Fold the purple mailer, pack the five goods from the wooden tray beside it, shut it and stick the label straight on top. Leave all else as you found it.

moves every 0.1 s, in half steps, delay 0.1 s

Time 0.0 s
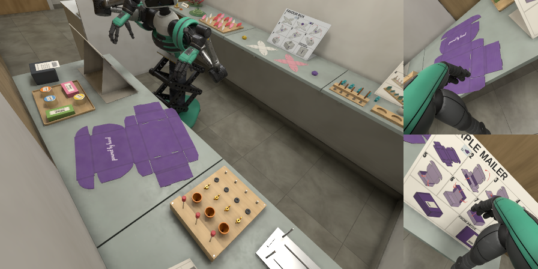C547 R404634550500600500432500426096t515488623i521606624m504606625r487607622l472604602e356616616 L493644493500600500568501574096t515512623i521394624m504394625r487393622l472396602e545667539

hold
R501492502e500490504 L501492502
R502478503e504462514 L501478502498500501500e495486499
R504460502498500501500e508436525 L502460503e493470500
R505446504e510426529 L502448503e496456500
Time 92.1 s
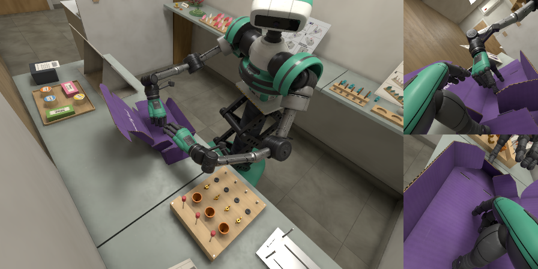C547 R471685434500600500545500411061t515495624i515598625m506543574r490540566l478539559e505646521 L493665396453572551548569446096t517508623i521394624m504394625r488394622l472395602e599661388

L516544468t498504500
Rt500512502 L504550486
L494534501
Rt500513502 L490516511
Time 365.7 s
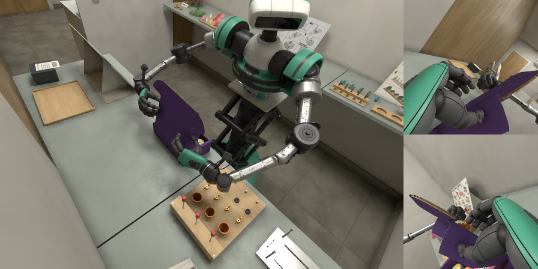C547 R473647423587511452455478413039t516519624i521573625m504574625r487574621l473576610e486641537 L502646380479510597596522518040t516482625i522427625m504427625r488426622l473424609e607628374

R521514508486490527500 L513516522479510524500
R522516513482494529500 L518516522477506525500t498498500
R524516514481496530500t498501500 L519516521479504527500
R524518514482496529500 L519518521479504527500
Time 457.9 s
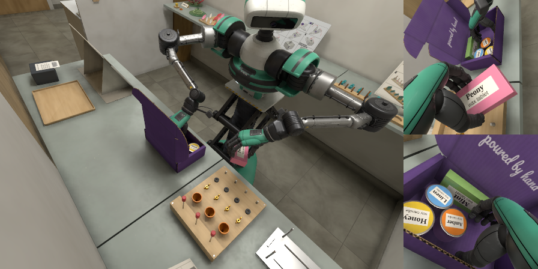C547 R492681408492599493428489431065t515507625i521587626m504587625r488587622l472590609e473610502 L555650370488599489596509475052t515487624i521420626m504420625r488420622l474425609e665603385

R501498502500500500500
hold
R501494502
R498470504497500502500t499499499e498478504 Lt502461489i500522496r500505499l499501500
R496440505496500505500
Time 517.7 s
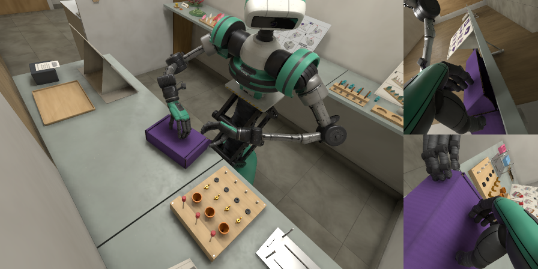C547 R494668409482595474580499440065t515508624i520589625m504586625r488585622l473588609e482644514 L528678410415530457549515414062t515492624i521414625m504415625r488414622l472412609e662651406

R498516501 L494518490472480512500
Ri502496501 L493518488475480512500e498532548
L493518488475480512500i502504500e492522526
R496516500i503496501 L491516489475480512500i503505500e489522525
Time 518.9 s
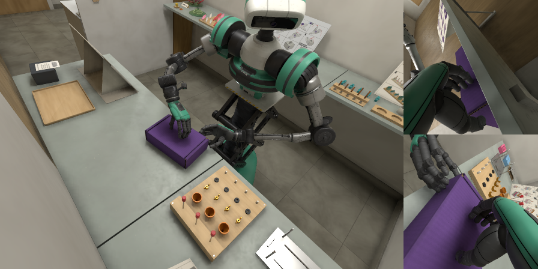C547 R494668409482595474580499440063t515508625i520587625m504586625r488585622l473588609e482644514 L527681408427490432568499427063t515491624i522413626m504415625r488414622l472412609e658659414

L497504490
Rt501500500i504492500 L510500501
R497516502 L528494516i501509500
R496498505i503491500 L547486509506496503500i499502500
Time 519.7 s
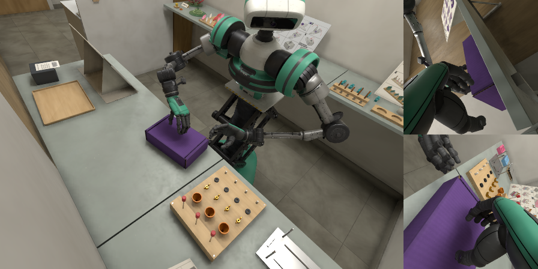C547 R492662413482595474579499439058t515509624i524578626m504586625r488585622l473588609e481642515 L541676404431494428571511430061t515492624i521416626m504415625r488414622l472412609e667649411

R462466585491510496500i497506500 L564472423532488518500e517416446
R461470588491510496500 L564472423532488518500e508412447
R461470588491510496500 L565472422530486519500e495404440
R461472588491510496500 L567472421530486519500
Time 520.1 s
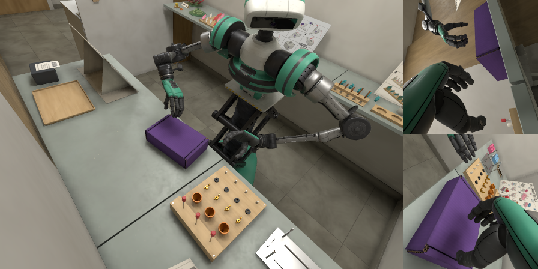C547 R483654433482593468574492433062t515508624i521585626m504586625r488585622l473588609e480638540 L556670386437503422572538443062t515492624i521415626m504415625r488414622l472412609e670624394

R462472585492510498500 L565472422530486519500
R474480559496506498500 L564474427532486518500
R489492525499502498500 L563474430530486519500
L564472435529486518500
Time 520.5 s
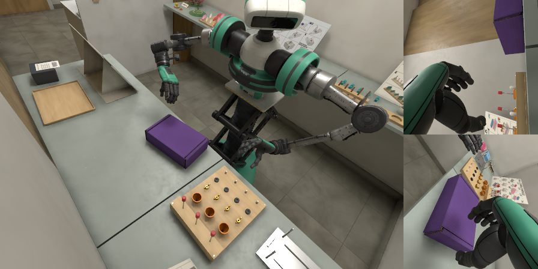C547 R478650445482592465571488430062t515508624i521585626m504586625r488585622l473588609e482632554 L568665373441512420570557457062t515492624i521415626m504415625r488414622l472412609e660605382

L566472438529486518500
L568472446530486519500
L567474449530486519500
L566474450530486519500
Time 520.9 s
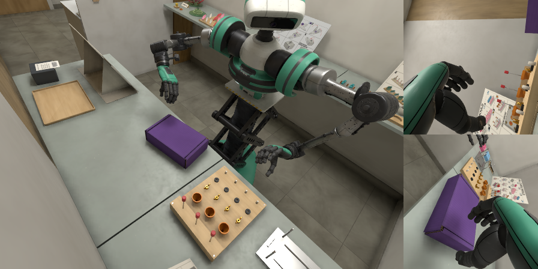C547 R478650445482592465571488430062t515508624i521585626m504586625r488585622l473588609e482631554 L582660361445523420564573476062t515492624i521415626m504415625r488414622l472412609e649589377

L566472450530486519500e506456518
L566472450530486519500e520456526
L566474450530488519500e511456523
L568474450530488519500e510458524
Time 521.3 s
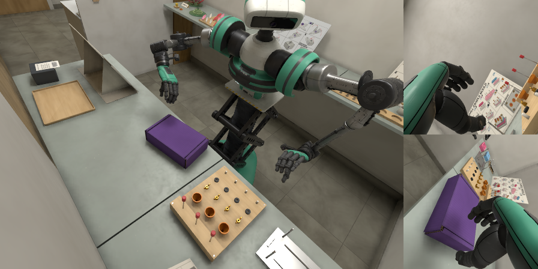C547 R478650445482592465571488430062t515508624i521585626m504586625r488585622l473588609e482631554 L595655351448533422555584499062t515492624i521415626m504415625r488414622l472412609e649579380

L567474449530488519500e511458526
L567474449529486518500
R500500500 L567474449531488517500
L567474449532488518500
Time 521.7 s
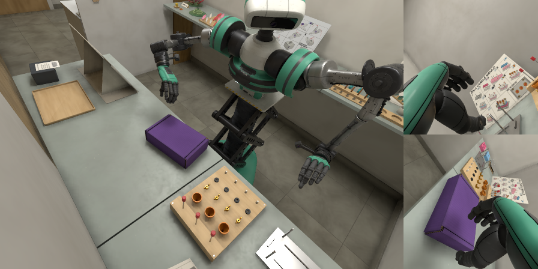C547 R478650445482592465571488430062t515508624i521585626m504586625r488585622l473588609e482631554 L609650341448543426542588521062t515492624i521415626m504415625r488414622l472412609e650570385

L565474453530488519500
L546482468520490514500
L521492485
hold
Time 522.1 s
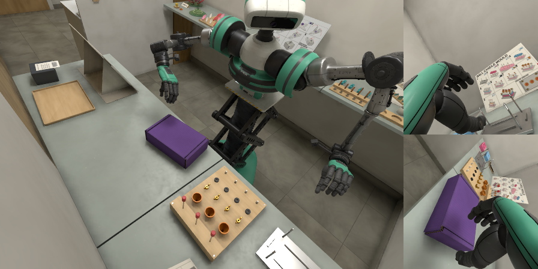C547 R478650445482592465571488430062t515508624i521585626m504586625r488585622l473588609e482631554 L620646334447550431531587539062t515492624i521415626m504415625r488414622l472412609e649564389

hold
hold
B501500497
B502499491
B503498484
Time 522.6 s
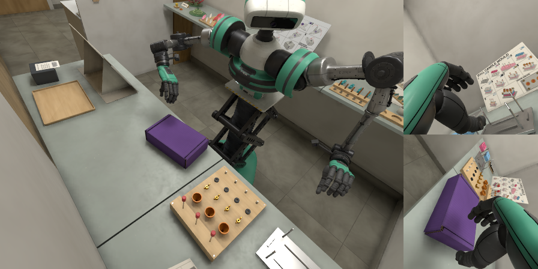C547 R478650445482592465571488430062t515508624i521585626m504586625r488585622l473588609e482631554 L620646333447550431531587539062t515492624i521415626m504415625r488414622l472412609e648564389

B505498476
L498498501 B507498468
B508497461
B509495454
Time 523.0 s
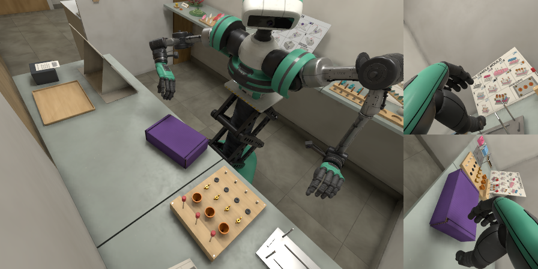C547 R473650452479592467566488426062t515508624i521585626m504586625r488585622l473588609e485631561 L607646331443550434533587537062t515492624i521415626m504415625r488414622l472412609e640564384

B511495448
B512495441
B513494436
B514493431
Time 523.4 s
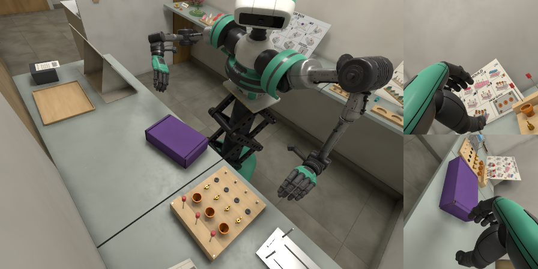C547 R464650468475592470554488417062t515508624i521585626m504586625r488585622l473588609e492631574 L579646329434550444538587532062t515492624i521415626m504415625r488414622l472412609e619564376

B515493426
B516492422
B517492419
B517492417
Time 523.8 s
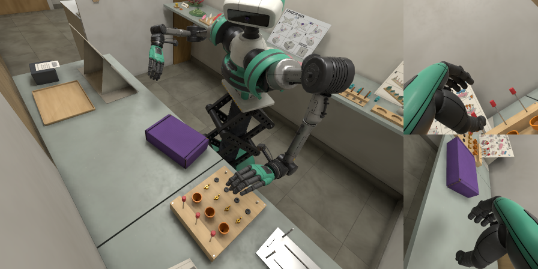C547 R455650493469592476535488407062t515508624i521585626m504586625r488585622l473588609e505631591 L538646333423550459544587523062t515492624i521415626m504415625r488414622l472412609e587564371

B517492414
B517491413
B517491413
B518491413
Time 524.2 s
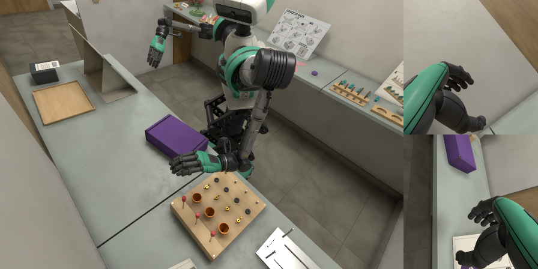C547 R452650528464592486508488401062t515508624i521585626m504586625r488585622l473588609e531631610 L487646351415550482549587510062t515492624i521415626m504415625r488414622l472412609e541564376

B518492414
B517492415
B516492418
B516492421
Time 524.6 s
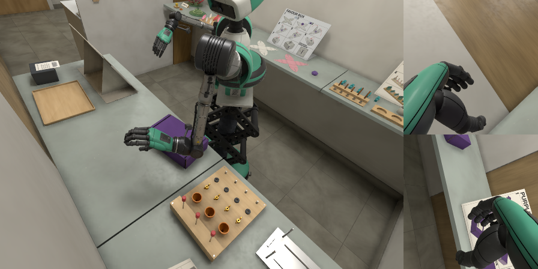C547 R457650555461592494486488402062t515508624i521585626m504586625r488585622l473588609e548631617 L452646375413550501550587499062t515492624i521415626m504415625r488414622l472412609e514564385

B516492425
B515493428
B513494433
B512494439
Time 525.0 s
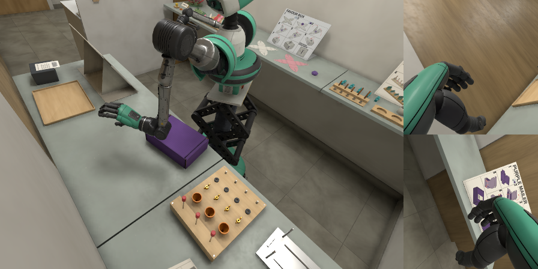C547 R469650584461592504462488408062t515508624i521585626m504586625r488585622l473588609e575631622 L420646411416550522548587487062t515492624i521415626m504415625r488414622l472412609e480564407

B511495445
B510496451
B509496458
B508497465
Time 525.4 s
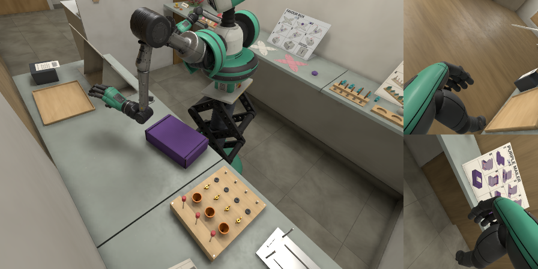C547 R481650600462592510449488415062t515508624i521585626m504586625r488585622l473588609e590631621 L405646436420550535545587479062t515492624i521415626m504415625r488414622l472412609e465564422

B506498472
B504498480
B502498488
B502501494
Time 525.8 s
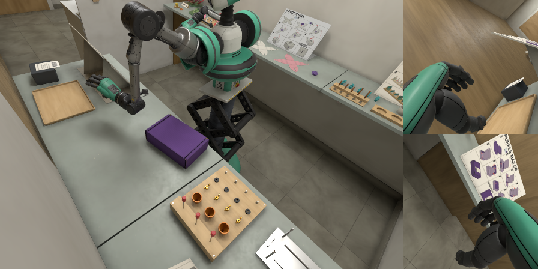C547 R486650607463592512443488419062t515508624i521585626m504586625r488585622l473588609e596631620 L400646448423550540544587476062t515492624i521415626m504415625r488414622l472412609e459564429

B506507493
B515516486
B524525477
B532533470
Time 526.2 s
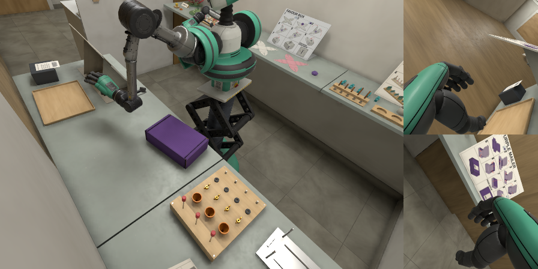C547 R487650608463592513441487421062t515508624i521585626m504586625r488585622l473588609e595631618 L396645452424549542542587475062t515492624i521415626m504415625r488414622l472412609e453564431

B536537466
L496502500499500498500 B537537465
B534534467
B528529472
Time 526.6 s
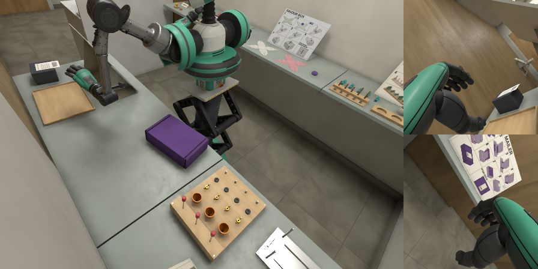C547 R474650612465592517433488426062t515508624i521585626m504586625r488585622l473588609e585631612 L369646465429550549541587471062t515492624i521415626m504415625r488414622l472412609e426564439

B520521480
B510511490
L509494499
hold
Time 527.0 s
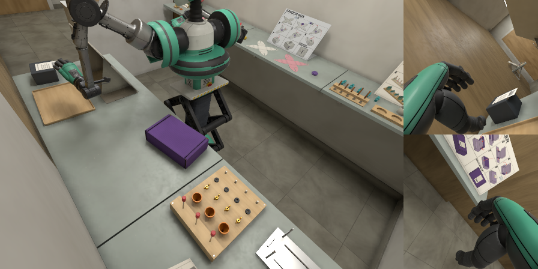C547 R468650615466592519429488431062t515508624i521585626m504586625r488585622l473588609e579631608 L354647475432551553540586468062t515492624i521415626m504415625r488414622l472412609e410564445

hold
hold
hold
hold
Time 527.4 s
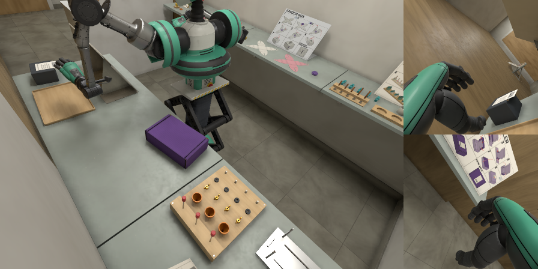C547 R469650615466592519429488431062t515508624i521585626m504586625r488585622l473588609e579631608 L355646475432550553539586468062t515492624i521415626m504415625r488414622l472412609e410563445

L502498499
hold
hold
hold
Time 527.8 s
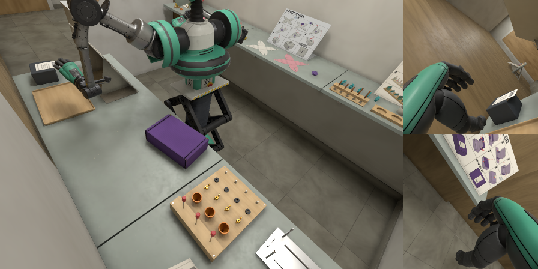C547 R469650614466592519429488431062t515508624i521585626m504586625r488585622l473588609e579631608 L355646474432550553539586468062t515492624i521415626m504415625r488414622l472412609e410563445

hold
Lt500504501i500495501m500497501r500504499l500501500
Lt500511501i501490501m501491501r500520492l502514501
Lt500516499i502484499m502484500r501540473l505537492
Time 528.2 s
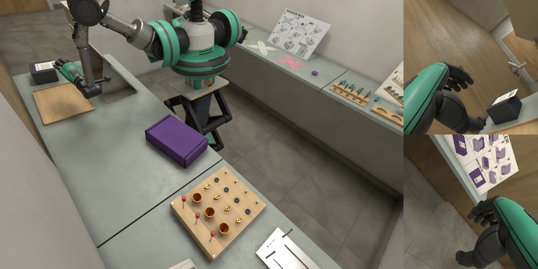C547 R469650615466592519429488431062t515508624i521585626m504586625r488585622l473588609e579631608 L355646474432550553539586468064t515493624i521413626m504414626r488415621l473412609e410563445

Lt500516498i502486498m502483499r502538455l506548466
Lm501488499r502522456l504531453
Li501496499r501506474l500509465
Ll499499484
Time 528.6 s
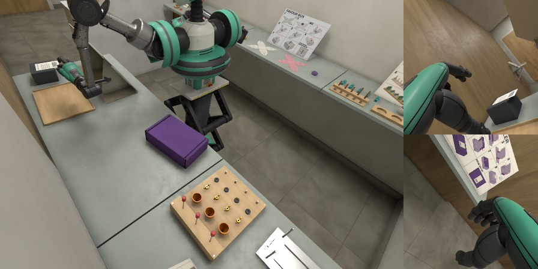C547 R469650615466592519429488431062t515508624i521585626m504586625r488585622l473588609e579631608 L355646474432550553539586468096t515511623i523395625m506396625r490459577l479463577e410563445

Ll501500497
L489506509500504500500t500496501i500507501m500504500r500500498l501500497
L463520531500512500500t500490501i500512501m500510500
L437534551500518500500t500489501i500512500m500512500
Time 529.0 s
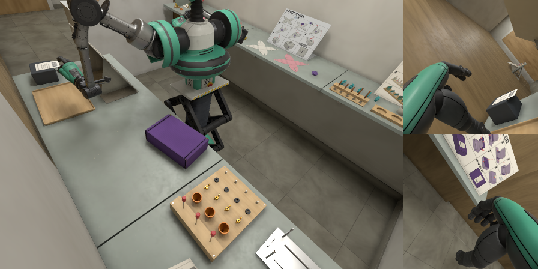C547 R469650615466592519429488431062t515508624i521585626m504586625r488585622l473588609e579631608 L354646475432550554539586468096t515512623i524396625m506395625r490460567l479462562e410564445

L427540557500520500500t500487500i500511500m500512500e473556486
L426540560502520499500t500488500i500512500m500512500e472562488
L429538560502518499500t500487500i500513500m500512500
L434538562500514500500t500487500i500512500m500512500
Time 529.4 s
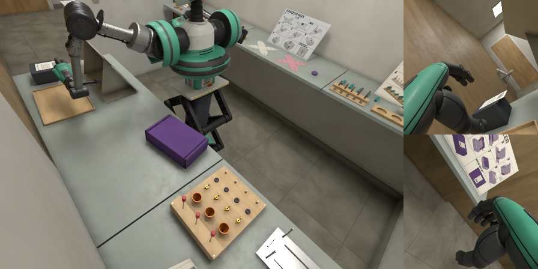C547 R469650614466592519429488431062t515508624i521585626m504586625r488585622l473588609e579631608 L339655489442550565533587463065t515494624i524415625m506413625r490460566l479461560e403579440

L445536560t500488500i500506500m500512500
L458532562500496500500t500491500i500505500m500505500
L466530564500486500500t500498500i500504500m500505500
L475524556500484500500t500502500i500501500m500501500
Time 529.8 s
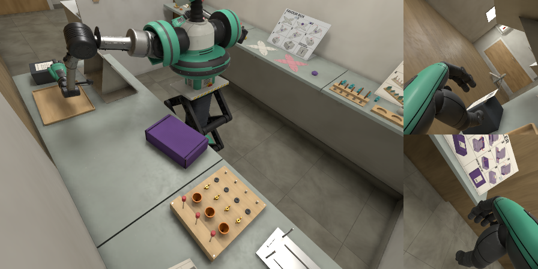C547 R469650614466592519429488431062t515508624i521585626m504586625r488585622l473588609e579631608 L329662500444550567532587462042t515481624i524424625m506425625r490460566l479461560e402591437

L489512532t500494499i500504499m500505499l500500499
Lt500499500i500501500m500501500e498502501
Lt500496500i500502500m500502500
Lt500501500i500499500m500499500
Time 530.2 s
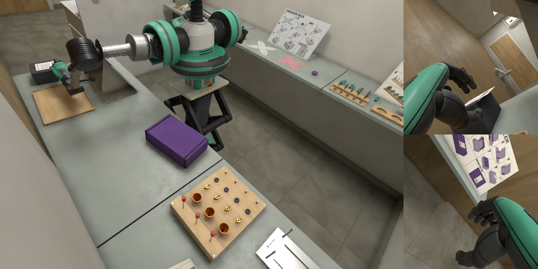C547 R469650614466592519429488431062t515508624i521585626m504586625r488585622l473588609e579631608 L325665507440550563535587465035t515478624i524428625m506428625r490460566l478461559e403600434

Li500499500
L494504510500496500500t500501500
L481510534500486500500
L469512551498480501500
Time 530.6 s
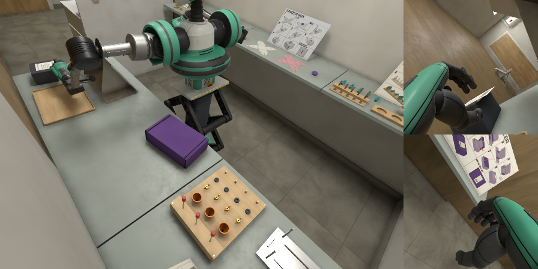C547 R469650615466592519429488431062t515508624i521585626m504586625r488585622l473588609e579631608 L324666509438550561536587465037t515479624i524427625m506427625r490460566l478461559e404605432

L467510550498484501500
L467504543500488500500
L467502535
L467500531500496500500
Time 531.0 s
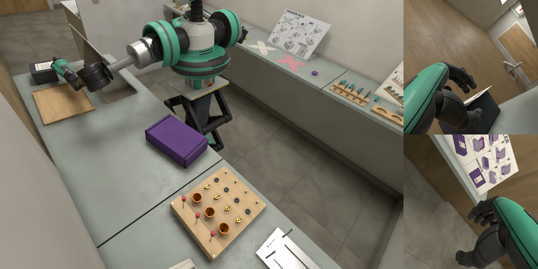C547 R469650614466592519429488431062t515508624i521585626m504586625r488585622l473588609e579631608 L318667517432550554539586469037t515479624i524427625m506427625r490460566l478461559e408623430

L468502528500496500500
L472500523
hold
L495498503
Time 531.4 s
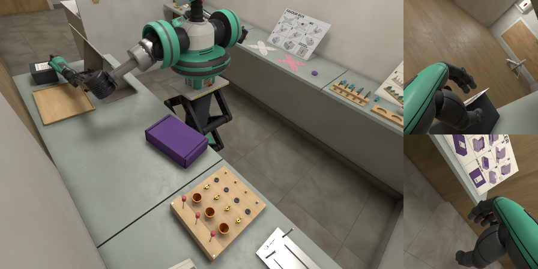C547 R469650615466592519429488431062t515508624i521585626m504586625r488585622l473588609e579631608 L310668523431550552540586470037t515479624i524427625m506427625r490460566l478461559e409634436

hold
hold
Lt500496500i500504500m500504500
hold
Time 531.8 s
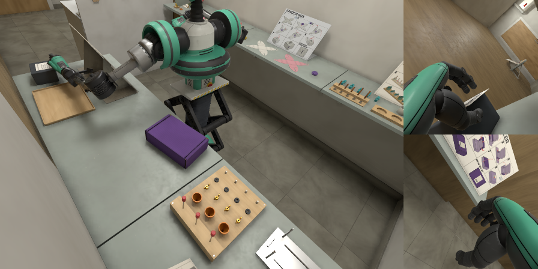C547 R469650615466592519429488431062t515508624i521585626m504586625r488585622l473588609e579631608 L310668523431550552540586470035t515478624i524428625m506428625r490460566l478461559e409634436

Lt500496500i500504500m500504500
Lt500497500i500504500m500504500
Lt500497500i500504500m500504500
Lt500497500i500504500m500504500
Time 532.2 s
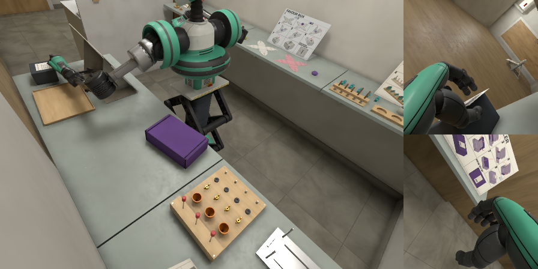C547 R469650615466592519429488431062t515508624i521585626m504586625r488585622l473588609e579631608 L310668523431550552540586470025t515474624i524434625m506434625r490460566l478461559e409634436

Lt500497500i500504500m500504500
Lt500496500i500504500m500504500
Li500505500m500504500
Lt500496500i500505500m500504500
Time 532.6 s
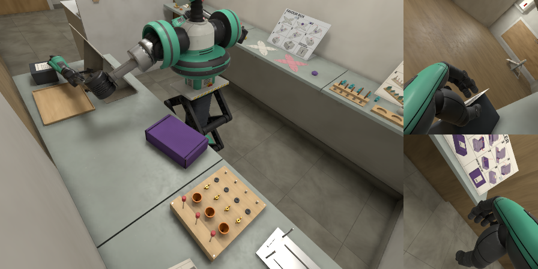C547 R469650615466592519429488431062t515508624i521585626m504586625r488585622l473588609e579631608 L310668523431550552540586470016t515470624i524439625m506439625r490460566l478461559e409634436

Lt500496500i500505500m500504500
Li500505500m500504500
Lt499496500i500505500m500504500
Lt499496500i500505500m501504500
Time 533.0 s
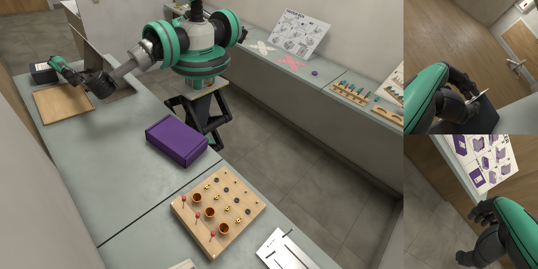C547 R469650615466592519429488431062t515508624i521585626m504586625r488585622l473588609e579631608 L310668523431550552540586470007t516466624i524444625m506443625r490460566l478461559e409634436

Lt500496500i500505500m501504500
Lt500496500i500501500m500505500
Lt500499500i499501499m500502500
Lt501495499i499504499m499501499
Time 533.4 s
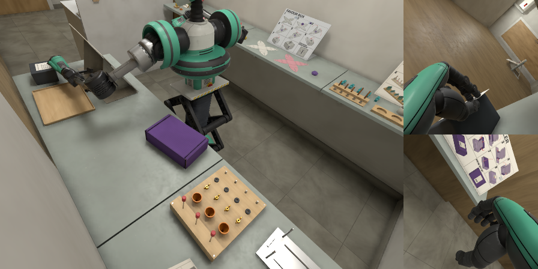C547 R469650614466592519429488431062t515508624i521585626m504586625r488585622l473588609e579631608 L310668523431550552540587470001t515463625i524447626m507447626r490460566l478461559e409634436

Lt501493497i499505498m499502498r500500497l501499498
hold
Lt501492497i499505498m500504498r500500497l501499497
Lt501492498r500500497
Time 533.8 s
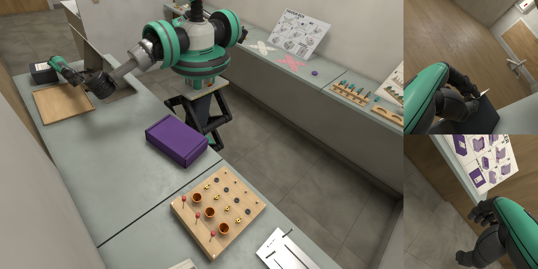C547 R469650615466592519429488431062t515508624i521585626m504586625r488585622l473588609e579631608 L310668523431550552540587470000t515462624i524448625m506447625r490460563l479460557e409634436

Ll500500498
Lr500500497l500500498
Ll500500498
Lr500499498l500499498
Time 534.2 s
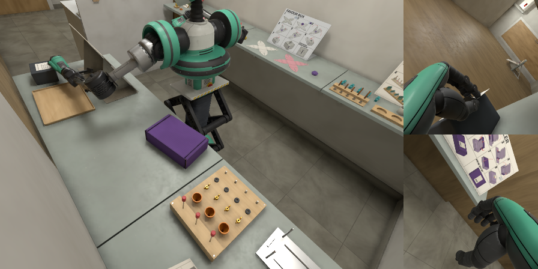C547 R469650614466592519429488431062t515508624i521585626m504586625r488585622l473588609e579631608 L310668523431550552540587470000t515462624i525448626m506447625r490460560l479460555e409634436

hold
hold
Lr500499499l500499499
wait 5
L499486498502500503500
L498472497505500509500
